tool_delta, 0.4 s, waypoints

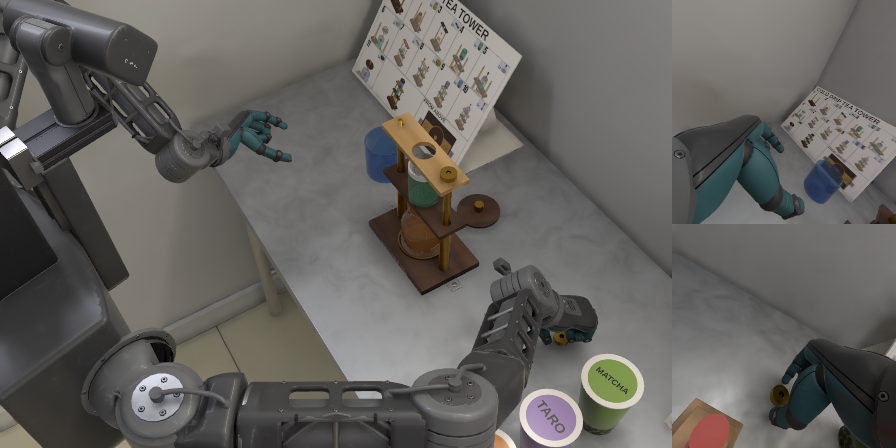R 301 1191 676, 0 100 0, 97 0 22, 23, tips 15 21 124, 15 73 125, 6 43 74, -10 41 66. L -184 1013 1016, 81 58 11, 13 0 -99, 47, tips 15 -4 124, 16 -89 126, 6 -44 74, -10 -40 66. Base. Camera 2010, -6 78 62, 100 8 0

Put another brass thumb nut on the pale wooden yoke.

R500500504500500500498t500504500i499498500m500500501r500500500 L500500500500500500499t500500500i500500500m500500500r500500500 B500500500
